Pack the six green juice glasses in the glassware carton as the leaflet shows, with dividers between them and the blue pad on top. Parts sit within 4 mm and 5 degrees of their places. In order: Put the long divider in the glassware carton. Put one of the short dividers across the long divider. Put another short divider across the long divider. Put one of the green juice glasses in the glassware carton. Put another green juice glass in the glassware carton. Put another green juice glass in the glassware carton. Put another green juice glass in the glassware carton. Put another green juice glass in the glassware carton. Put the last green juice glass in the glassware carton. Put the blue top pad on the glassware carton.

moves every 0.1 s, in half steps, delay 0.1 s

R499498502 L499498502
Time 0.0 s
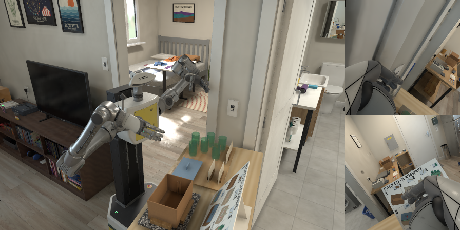C524 R480630502573551546552502415104t509490633i525612635m507613635r489613631e377674496 L546627636516552416404488474104t509510633i525388635m506387635r489387631e543628745

Ri499500500m500498500
R498498503i497500500m499479498r500489501 L498500503
Ri494500500m498453484r499455493 L498500503
Ri493500499m500441458r499436468
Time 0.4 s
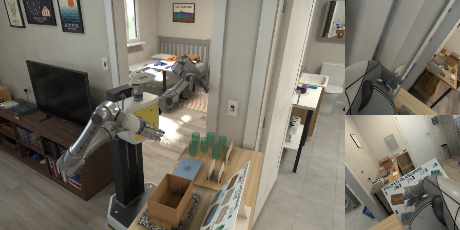C524 R480630502573550546552502415104t509490633i524612635m506608635r489611632e377674496 L546627636516552416404488474104t509510633i525388635m506387635r489387631e543628745

Rm501457453r500445443
Rm502481466r501474448
Rr501494475
Rm500498493r501499493
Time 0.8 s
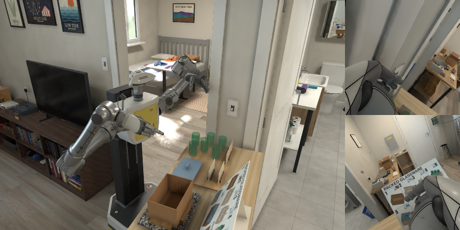C524 R480630502573551546552502415074t509490633i517612634m506548586r488543576e377674496 L546627636516552416404488474104t509510633i525388635m506387635r489387631e543628745

Rm500500495r501500497
Rm500500496
Rr500501498
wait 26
R499496502t500503501i499495502 L478488501498506496500
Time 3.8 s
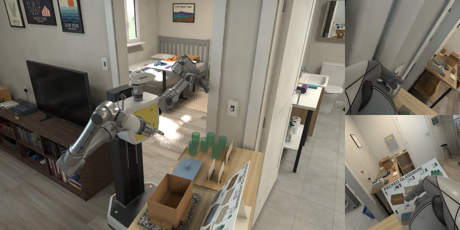C524 R480630502573550546552502415074t509490633i517612634m507547581r489543572e377674496 L546628636516552416404488474104t509510633i525388635m506387635r489387631e543628745

R499494502t501506501i499490502 L456478500497512494500
R498494503t501509500i499487501 L436472500497518489500
R496494502t502511500i500488500 L418468501495524485500
R497494501t501510500i500491500 L410468503495526485500
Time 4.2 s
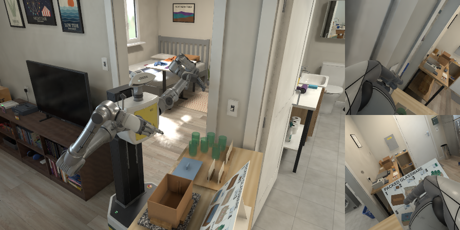C524 R480630502573551546552502415063t510496634i516602636m507547581r489543572e377673496 L537623635512550414402492482104t509510633i525388635m506387635r489387631e541627746

R499494502t501510500i500491500 L410472508495526485500
R501494503t501510500i500490500 L409478510496526484500
R501494503t502510500i500490500 L409482514497526485500
R498494503t502510500i500490500 L407486518497526485500
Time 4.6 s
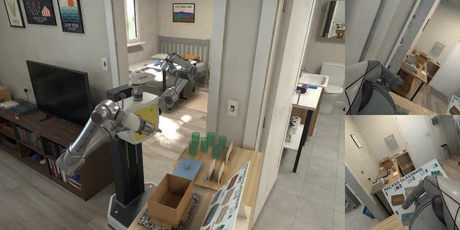C524 R480629502573551546552502415044t512508634i516590636m507547581r489543572e377672496 L517617636502546411400504500104t509510633i525388635m506387635r489387631e537624747

R498494503t502510500i500490500 L406492519497526482500
R499492502t501509500i500489500 L406500522497526482500
Rt501508500i500489500 L409506526498524483500
R499494502t501507500i500491500 L410510528499524481500
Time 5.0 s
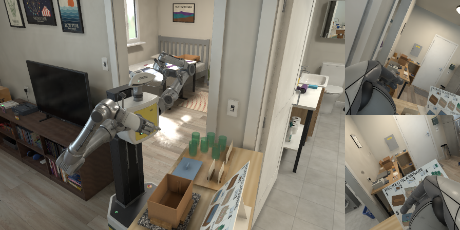C524 R480628502573551546552502415029t513519634i516580636m507547580r489543572e378671495 L499616639493545411403516516104t509510633i525388635m506387635r489387631e533622749

R498494503t501508500i500493499 L409516530499524481500
R498494503t501510500i500495499 L410522531499524481500
R499494502t500502500i501494499 L415528532499524478500
R499494502t500510497i502485496m500500497r500500497 L421534533500522479500
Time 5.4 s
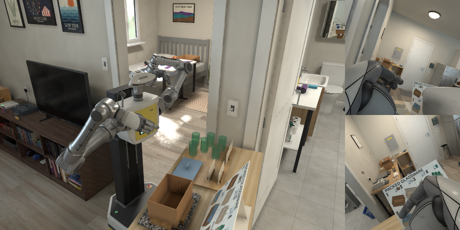C524 R480627502573550546552502415012t515529634i516568635m507547580r489543572e378671495 L476619646484545412411532533104t509510633i525388635m506387635r489387631e528621751

R501494503t500500501i500500501m500500499r500500499 L425536533499520481500
R500494504t500501500i499503501m500500501 L443532527500516484500
R498494503t500507499i500497499m500500499r501500500 L461524519502512489500
Rt500501500i499503500m500500501r500500501 L481512510
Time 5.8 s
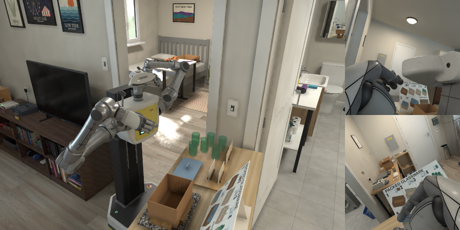C524 R480626502573550546552502415006t516533634i517563635m507547579r489543570e378670495 L461627652479547414422545544104t509510633i525388635m506387635r489387631e523621754

L495502504501504498500
Ri499507502
hold
R500496504 L498500503
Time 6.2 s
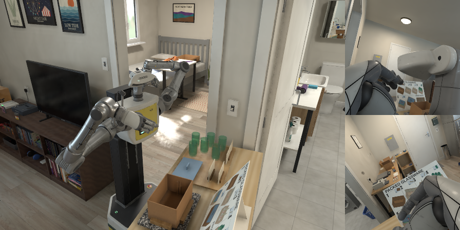C524 R480625502573550546552502415006t516535634i517566635m507547580r489543571e378669495 L459628653478548415425547547104t509510633i525388635m506387635r489387631e523622754

hold
L497500505
L496500507
hold
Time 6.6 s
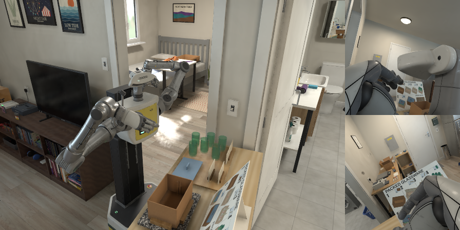C524 R480625502573550546552502415007t516534634i517567636m507547580r489543571e378669495 L458629653477548415425547547104t509510633i525388635m506387635r489387631e523622754

L498498503
hold
hold
hold
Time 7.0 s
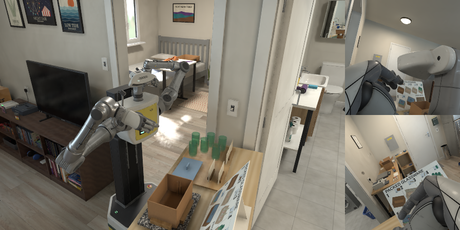C524 R480625502573550546552502415007t516534634i517567636m507547580r489543571e378669495 L458628653477548415425547547104t509510633i525388635m506387635r489387631e523622754

R498492503e500494500 L498494503e502490497
R498482503e500486500 L498484503e502480497
R499474502e500476500 L499476502e500474500
R499468502e500470500 L498468503e500468500
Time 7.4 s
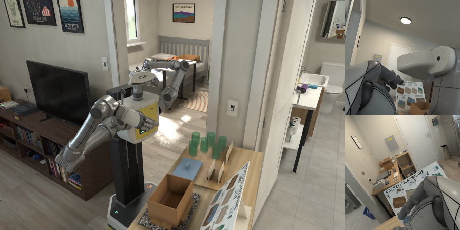C524 R480623502573550546552502415007t516534634i517567636m507547580r489543571e378668495 L458626653477548415425546547104t509510633i525388635m506387635r489387631e523620753

R498460503e500462500 L500462504e500464500
R498452503e500456500 L501454503e500460500
R500446504e501450498 L499448502e501456498
R501452503e501454498 L498454503e501458498
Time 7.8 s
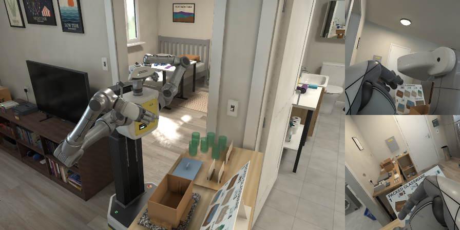C524 R480615502573550546552502415007t516534634i517567636m507547580r489543571e378659495 L458618653477548415425547547104t509510633i525388635m506387635r489387631e523612754

R499458502e500462500 L498460503e500462500
R498460503e500464500 L499460502e500462500
R498458503e500462500 L499460502e500462500
R498460503e500462500 L500462504e500462500
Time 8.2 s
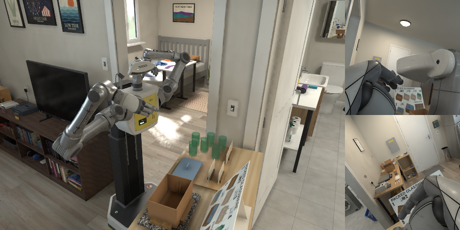C524 R480604502573550546552502415007t516534634i517567636m507547580r489543571e378650495 L458607653477548415425546547104t509510633i525388635m506387635r489387631e523603753

R498458503e500462500 L500460504e500460500
R498460503e500462500 L498460503e500460500
R500460504e500462500 L498462503e500462500
R500462504e500462500 L498464503e500462500
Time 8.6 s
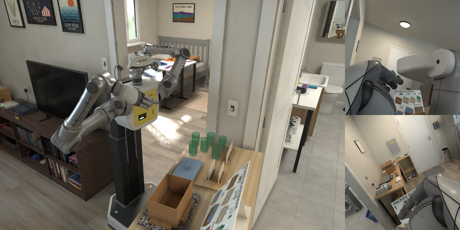C524 R480596502573551546552502415007t516534634i517567636m507547580r489543571e378641495 L458599653477548415425547547104t509510633i525388635m506387635r489387631e523594753

R499460502e500462500 L501462503e500462500
R499456502e500460500 L499458502e500460500
R498458503e500460500 L498458503e500460500
R497460505e500462500 L497462505e500460500
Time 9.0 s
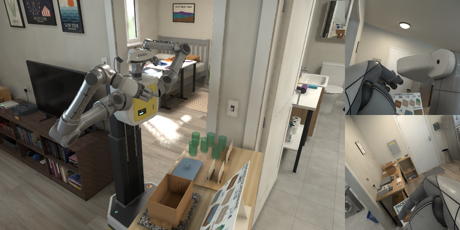C524 R480588502573550546552502415007t516534634i517567636m507547580r489543571e378632495 L458591653477548415425546547104t509510633i525388635m506387635r489387631e523586753

R498460503e500462500 L498462503e500460500
R499458502e500460500 L501460503e500460500
R501456503e500458500 L501458503e500460500
R500458504e500460500 L498460503e500460500
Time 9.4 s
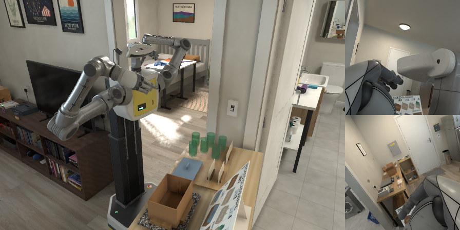C524 R480579502573550546552502415007t516534634i517567636m507547580r489543571e378624495 L458583653477548415425547547104t509510633i525388635m506387635r489387631e523577753

R498458503e500462500 L497460505e500460500
R498458503e500462500 L498460503e500460500
R498458503e500462500 L498460503e500460500
R498458503e500460500 L498458503e500460500
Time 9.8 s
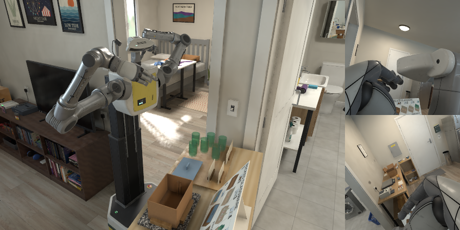C524 R480570502573550546552502415007t516534634i517567636m507547580r489543571e378615495 L458574653477548415425547547104t509510633i525388635m506387635r489387631e523568753

R500460504e500462500 L500460504e500462500
R500460504e500462500 L501462503e500462500
R498460503e500462500 L498462503e500460500
R498458503e500462500 L498460503e500460500
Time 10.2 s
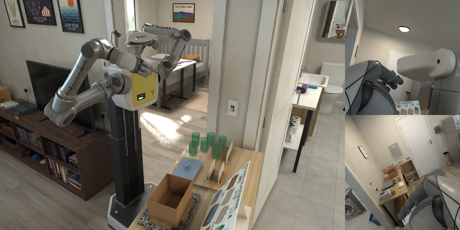C524 R480562502573550546552502415007t516534634i517567636m507547580r489543571e378606495 L458565653477548415425546547104t509510633i525388635m506387635r489387631e523559753

R498460503e500462500 L498462503e500460500
R498466503e497468501 L498468503e500460500
R498474503e497476501 L498476503e499466502
R500484504 L500484504e500480500
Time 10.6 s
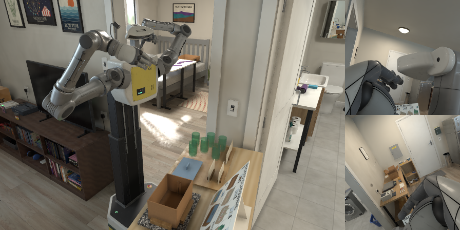C524 R480553502573550546552502415007t516534634i517567636m507547580r489543571e378598495 L458556653477548415425547547104t509510633i525388635m506387635r489387631e523550753

R500492504 L500492504
hold
hold
hold
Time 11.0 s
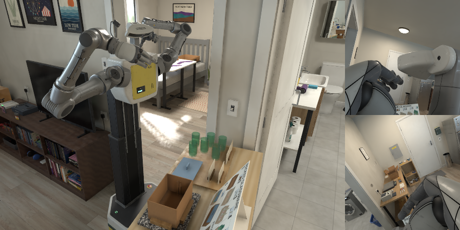C524 R480552502573550546552502415007t516534634i517567636m507547580r489543571e378596495 L458555653477548415425547547104t509510633i525388635m506387635r489387631e523548753

R498496503 L498498503
hold
R500496507501498498500
R505494515507496495500e503504499
R513490529517492491500e503504499
R518484545525486485500e508512498
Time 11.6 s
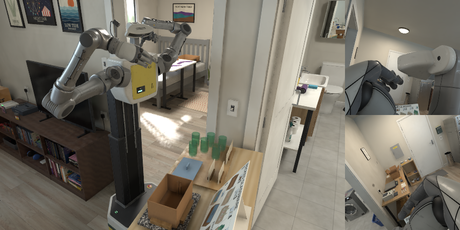C524 R480552503573549547553502415007t516534634i517567636m507547580r489543571e378596495 L458555653477548415425547547104t509510633i525388635m506387635r489387631e523548753

R519476559537480480500e511518497
R520466569551476476500e516524496
R516454572564472473500e518528497
R511444569580468474500e521536496
